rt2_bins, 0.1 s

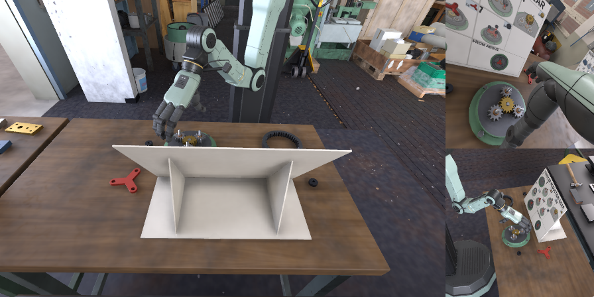R 464 -242 100, 0 -1 -100, 91 -42 0, 115, tips 19 -40 130, 27 150 130, 5 149 130, -18 145 129. Base. Camera 1006 -88 511, -74 -5 -68, -9 99 4

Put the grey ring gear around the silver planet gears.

0 128 128 128 128 128 128 0 128 127 127 128 128 128 128 128 128 128 134 125 128 128 128
